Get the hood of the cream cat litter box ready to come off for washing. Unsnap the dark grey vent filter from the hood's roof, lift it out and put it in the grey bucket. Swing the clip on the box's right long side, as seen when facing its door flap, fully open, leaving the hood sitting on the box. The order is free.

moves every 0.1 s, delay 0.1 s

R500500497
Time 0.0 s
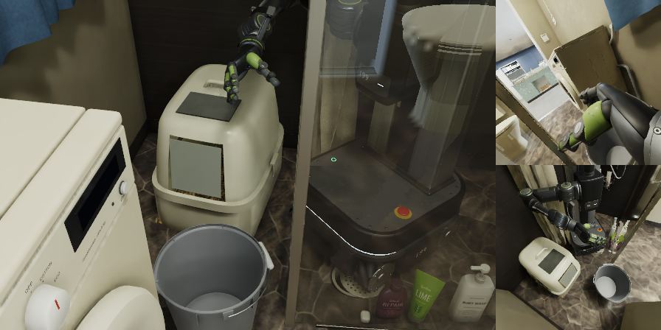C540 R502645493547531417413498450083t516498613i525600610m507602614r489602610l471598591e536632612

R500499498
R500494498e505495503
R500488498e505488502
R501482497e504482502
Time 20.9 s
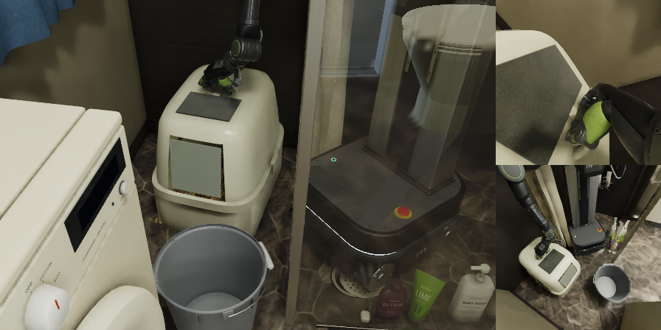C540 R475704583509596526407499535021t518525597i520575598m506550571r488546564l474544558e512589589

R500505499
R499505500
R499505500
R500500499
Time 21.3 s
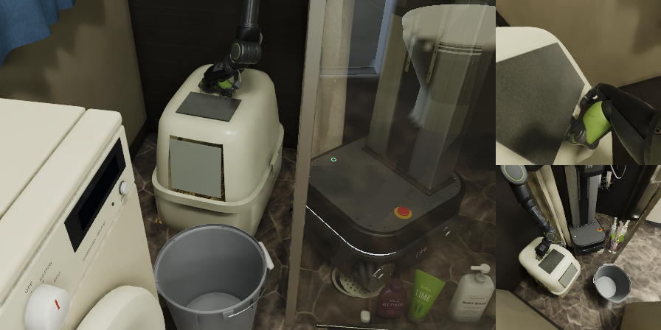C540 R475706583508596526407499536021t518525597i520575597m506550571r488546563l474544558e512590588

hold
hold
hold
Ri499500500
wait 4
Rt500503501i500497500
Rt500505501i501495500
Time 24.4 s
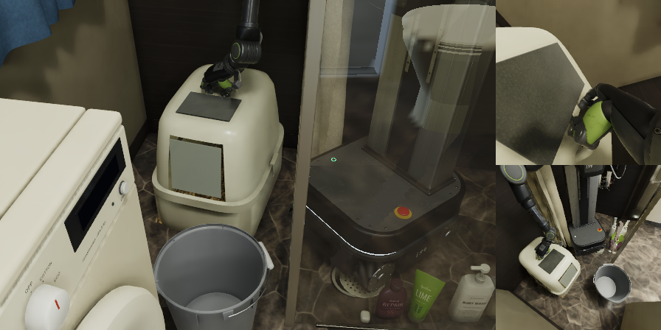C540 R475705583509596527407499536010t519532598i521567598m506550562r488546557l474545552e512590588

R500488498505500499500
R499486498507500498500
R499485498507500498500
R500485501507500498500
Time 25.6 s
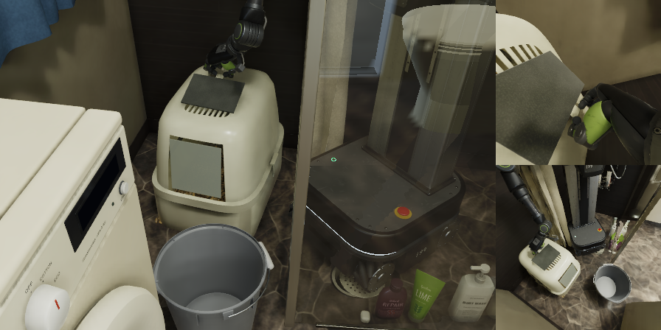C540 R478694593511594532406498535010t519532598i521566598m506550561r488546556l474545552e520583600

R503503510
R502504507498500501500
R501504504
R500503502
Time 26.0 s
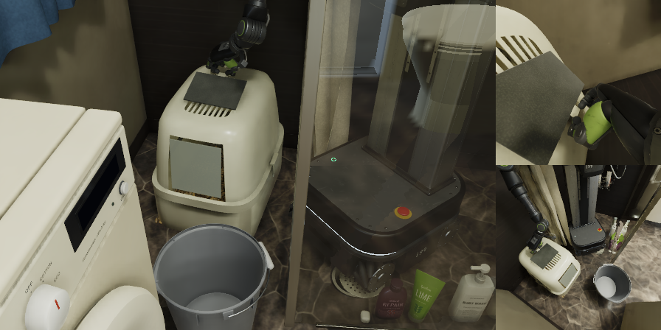C540 R479695597510595529406499535010t519532598i521566598m506550561r488546556l474545552e523583603

hold
R500501499
hold
hold
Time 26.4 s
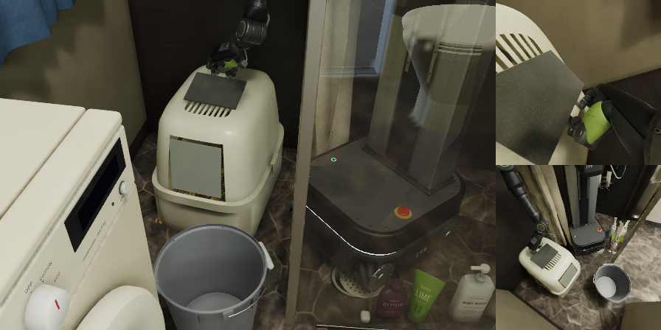C540 R479696597509595529406499535010t519532598i521567598m506550561r488546556l474545552e523583602

hold
hold
hold
hold
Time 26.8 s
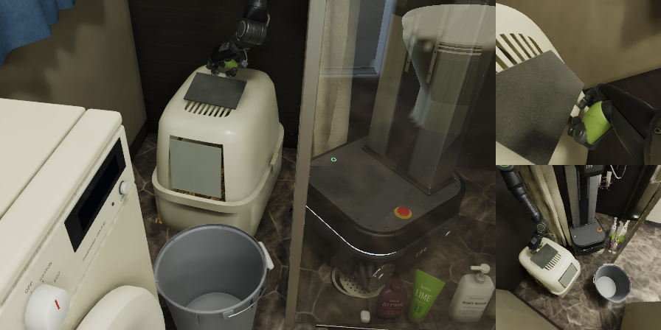C540 R479696597510595529406499535010t519532598i521567598m506550561r488546556l474545552e523583602

Rt501508496i501492496r500501499l500500499
Rt500503498i500496498
Rt500499500i500501500r500499500l500500501
Rr500499501l500500501
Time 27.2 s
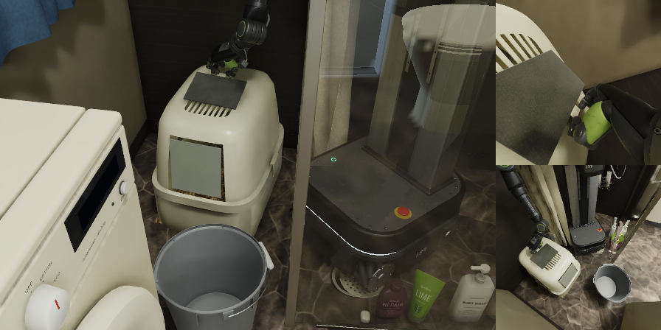C540 R479696597510595529406499535010t519532598i521567598m506550561r488547555l474545551e523583602

Rt500497501i500502500
Rt500496500i500504500
Rt500496500i499506500m500500504r500500502l500500502
Rt500498499m500500505r500501504l500500503
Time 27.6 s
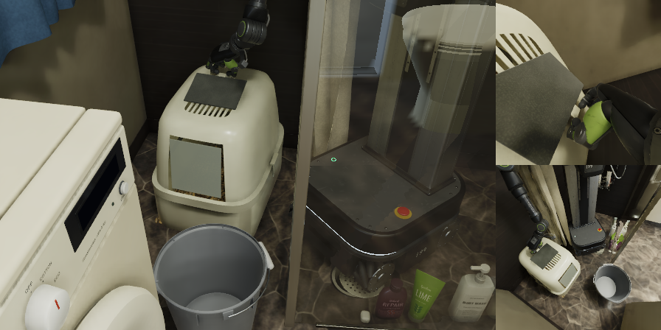C540 R479696597509595529406499535014t519529598i521569598m506550561r488546556l474545552e523583602

Rm500500505l500499502
Rm500500505r500500503l500498503
Rm500500504r500500504l500499503
R499500499500500501500m500500503l500500503
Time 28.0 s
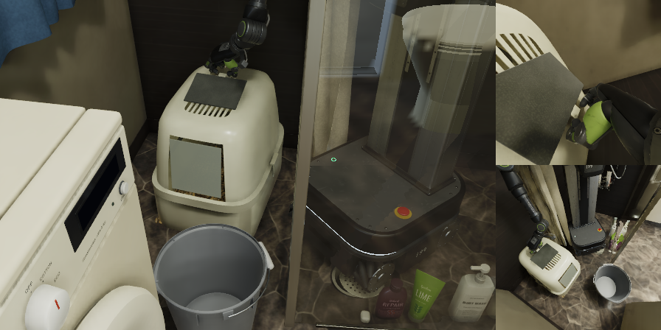C540 R479696597509595529406498535018t519527597i520573598m506550568r488546561l474543555e523583602

R499501499499499503500m500500502r500500502
R500503499
R500505500
R500504500501500501500
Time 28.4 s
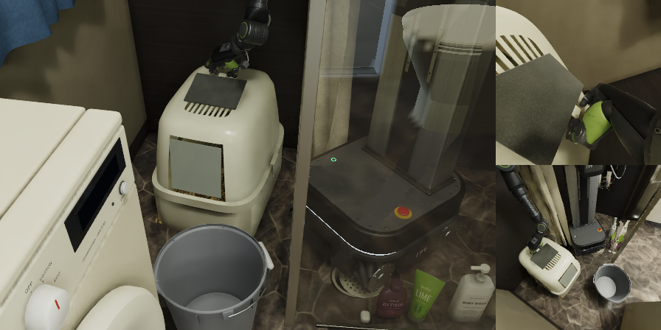C540 R479696597507596528406496534018t519527597i520573598m506550570r488546563l474544558e522583602

R500502500
R500501500500500500500
hold
R500500499
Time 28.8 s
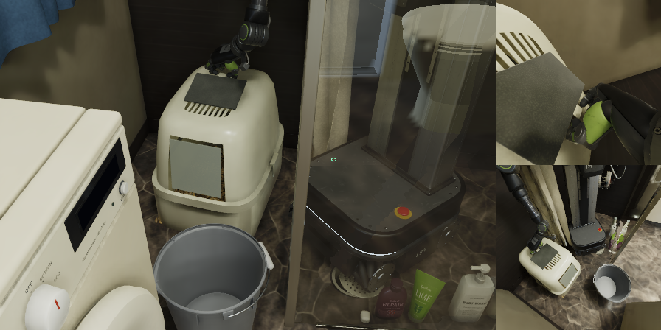C540 R479698597506596529406496534018t519527597i520573598m506550571r488546563l474544558e521584601

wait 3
Rt500501500i500499500
Rt500505500i501495500
hold
Ri501495500
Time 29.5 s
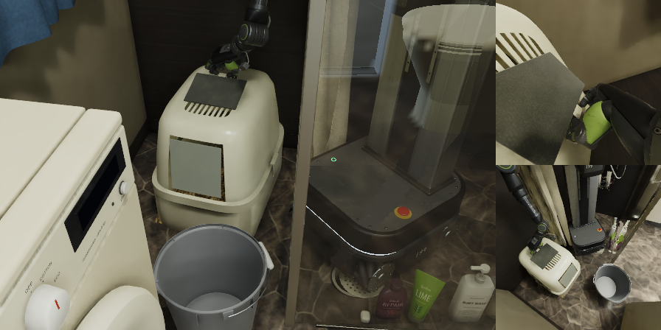C540 R479698597506596529406496534017t519527597i520573598m506550571r488546563l474544558e521584601

Ri501495499
Rt500499499i500498499
Rt500503498i500496498m500500498r500500498l500500499
Rt501508496i501493497m500500497l501500498
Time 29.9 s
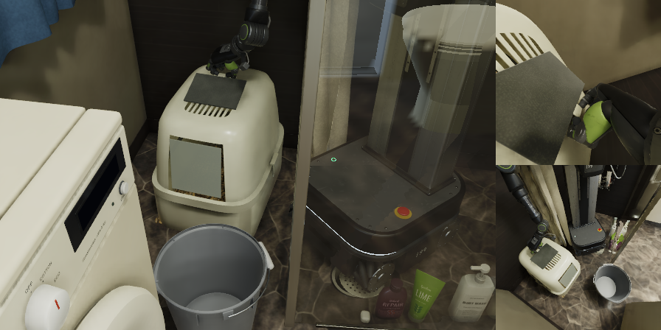C540 R479698597506596529406496534012t518530598i521568597m506550571r488546563l474544558e521584601

Rt501508496r500500498
Rt501509496i501491497m500500497r500500498l501500498
Ri501491497r500500498l500500498
Rm500500497r500500498l500500498
Rr500500498l500500498
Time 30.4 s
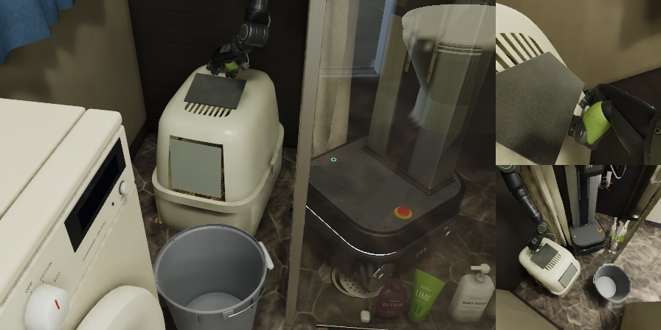C540 R479698597506596529406496534010t518532597i521567597m506550566r488546560l475544555e521584601

Rt502509496m500500498r500500498l500500498
Rm500500498r500500498
hold
R500500500m500500498r500500498l500501499
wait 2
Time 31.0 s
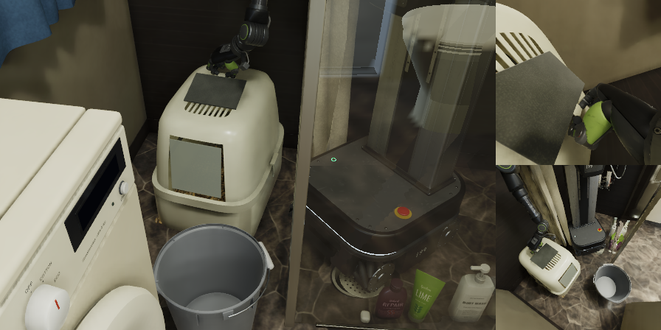C540 R479698597506596529406496534010t519532597i521567597m506550563r488546557l475545552e521584601

R499495497
R498489494
R497481490
R497477485501499501500
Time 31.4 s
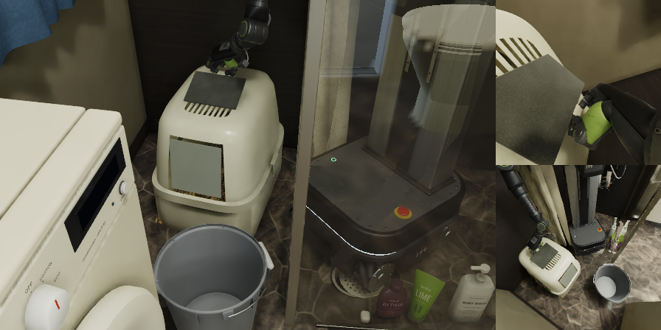C540 R479694596506596529406496534010t519532597i521567597m506550562r488546556l475545552e523583603

R497477478502496504500
R497480471503493507500
R497485463504491509500
R498489457505489512500
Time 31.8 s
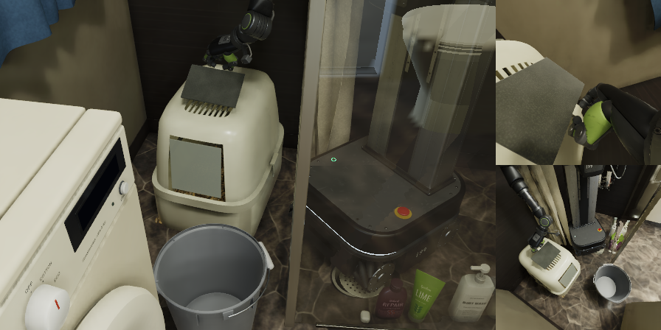C540 R477685588499595531405490529010t519532597i521567597m506550562r488546556l474545552e528582607

R498491454506487513500
R498491454506487513500
R498491454506487513500e477510470
R499491455506488513500
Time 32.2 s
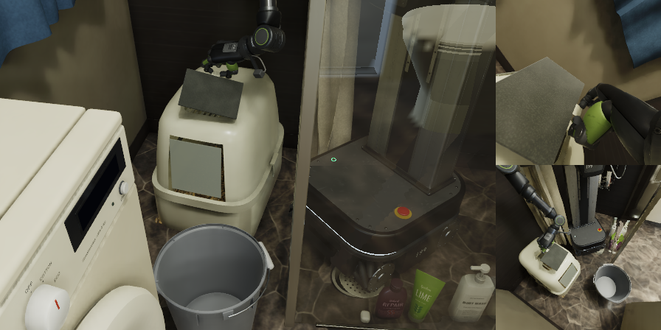C540 R475680568474589537405468508010t519532597i521567597m506550562r488546556l474545552e516583596

R499491455506488513500
R498491454506487513500
R497492455506487513500
R498492455506487513500
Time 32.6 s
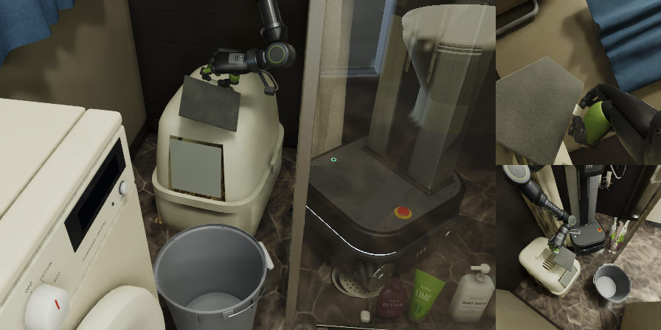C540 R474676551453580538412453490010t519532597i521567597m506550562r488546556l474545552e508589581

R498491456506488512500
R497491455506488510500e497510474
R496492455506490505500
R496494455506492498500
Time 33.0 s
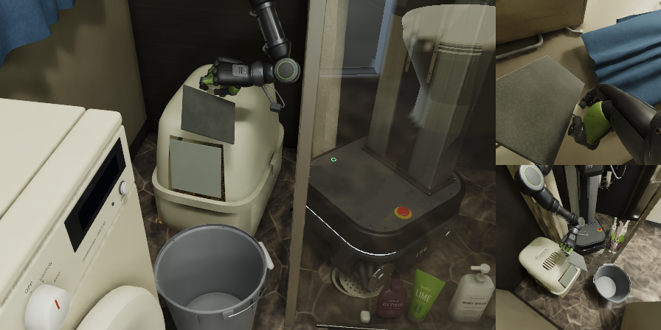C540 R472671530432566533426440468010t519532597i521567597m506550562r488546556l474545552e504593566

R495493452506494491500
R494494451506496485500
R493494451506497482500
R494494451506497482500
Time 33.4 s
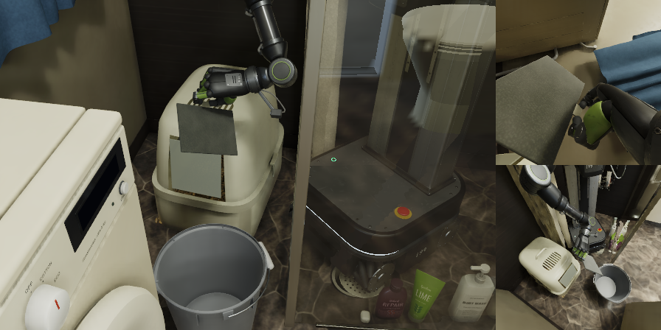C540 R470668512438571534423452459010t519532597i521567597m506550562r488546556l474545552e503590557

R494494450506497482500e499490485
R493494450506497482500
R493495450506497482500
R493495450506496482500
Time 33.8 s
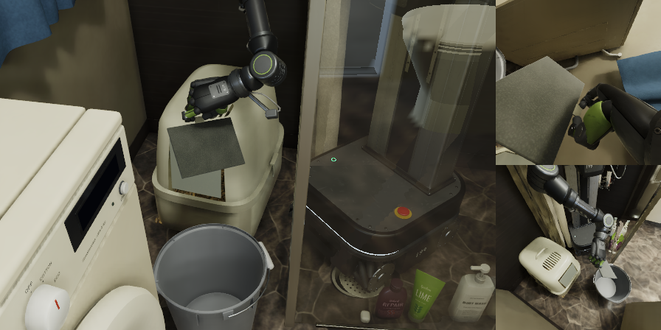C540 R468666489459582540414481452010t519532597i521567597m506550562r488546556l474545552e502586548

R493495450506496482500
R493495451506497482500
R494496454506498484500
R494497458505497486500
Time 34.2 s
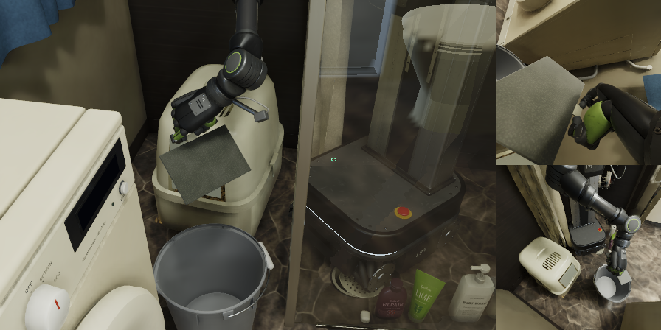C540 R465663469480586546415508448010t519532597i521567597m506550562r488546556l474545552e506586532

R494498465504497488500
R494499473503498491500
R496501483
R497503492500500499500
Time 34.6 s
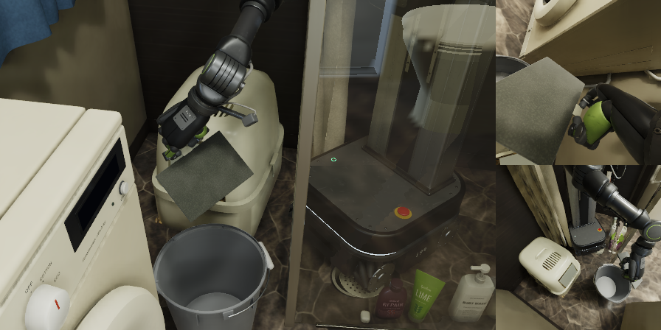C540 R464662456493586550420525446010t519532597i521567597m506550562r488546556l474545552e519591514

hold
hold
hold
hold
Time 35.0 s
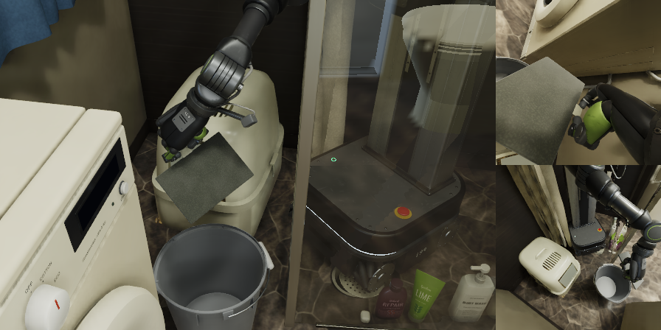C540 R464662456493587550420525446010t519532597i521567597m506550562r488546556l474545552e522592511

hold
R497503496
hold
hold
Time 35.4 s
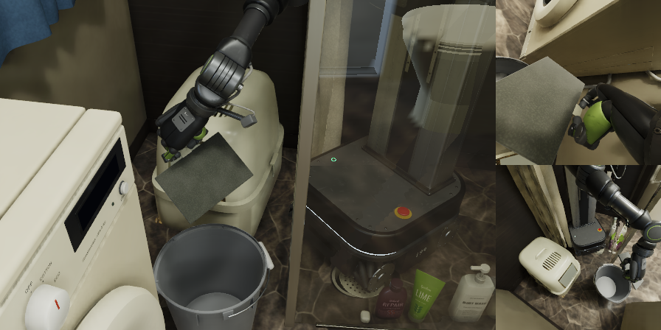C540 R464662456493586550420525446010t519532597i521567597m506550562r488546556l474545552e523592511

hold
hold
hold
hold
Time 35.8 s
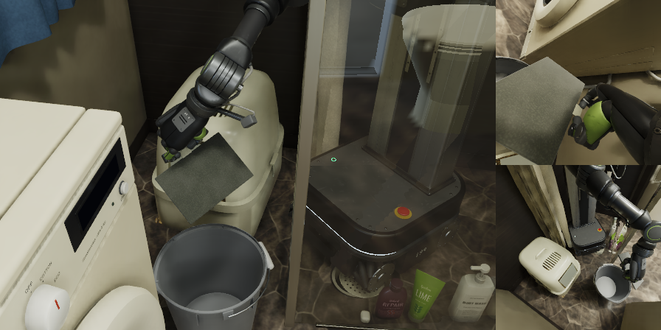C540 R464662456493586550420525446010t519532597i521567597m506550562r488546556l474545552e523592511

hold
hold
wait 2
R497505496
R497511496e495507504
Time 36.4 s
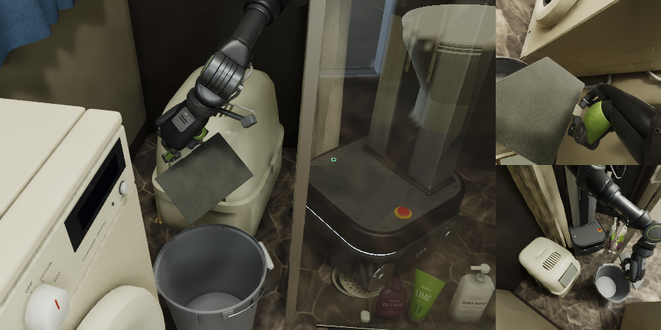C540 R464662456493586550420525446010t519532597i521567597m506550562r488546556l474545552e523592511

R498517496e493513506
R497522497e494518505
R498525496e499521501
R498527496e501522500
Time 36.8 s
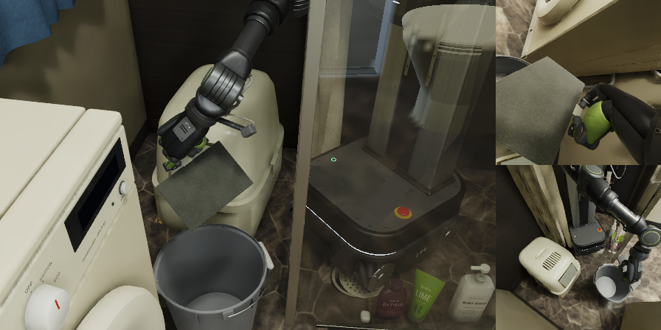C540 R464669456493586550420525446010t519532597i521567597m506550562r488546556l474545552e523598511

R498525496e499520501
R497521496e496518503
R498522496e496518503
R497520496e495516503
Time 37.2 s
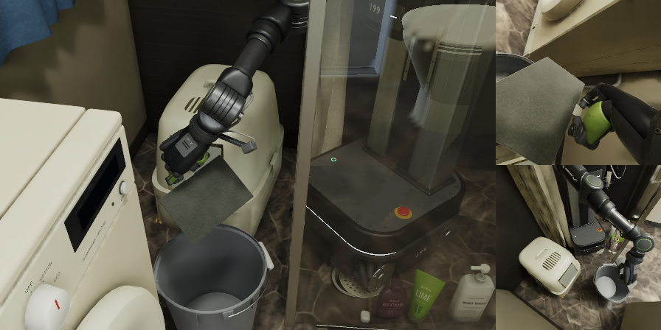C540 R464678456493586550420525446010t519532597i521567597m506550562r488546556l474545552e525607510

R498521496e495517503
R498521496e496517503
R498520496e495516504
R497520496e495517503
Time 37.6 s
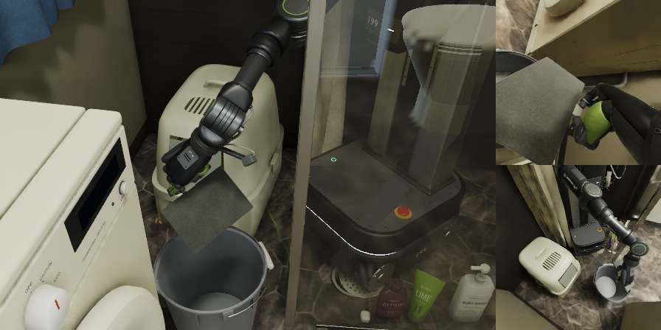C540 R464686456493586550420525446010t519532597i521567597m506550562r488546556l474545552e525615510

R497522496e496519502
R498524496e495520503
R498524496e495520504
R498524497e496520503
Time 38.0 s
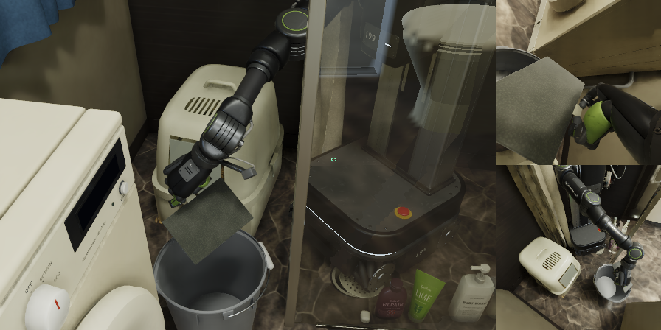C540 R464695456493586550420525446010t519532597i521567597m506550562r488546556l474545552e524624510

R498522497e496518503
R498522497e496518503
R497519497e495516503
R498519497e494515504
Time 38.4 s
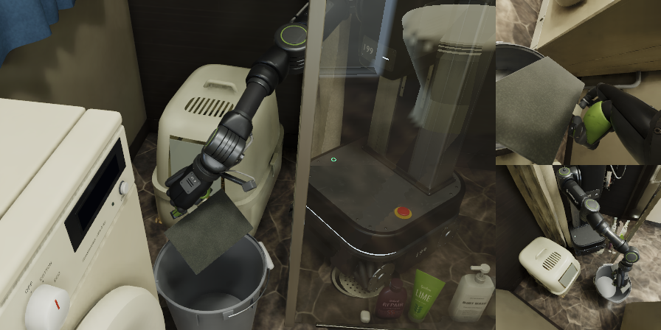C540 R464704456493586550420525446010t519532597i521567597m506550562r488546556l474545552e524632510

R498516496e492513505
R498512497e490510507
R498506497e492504506
Re494500504
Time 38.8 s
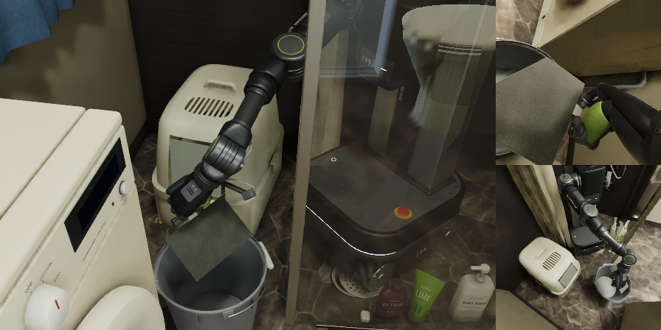C540 R464709456493586550420525446010t519532597i521567597m506550562r488546556l474545552e523639511

hold
hold
hold
R498504497
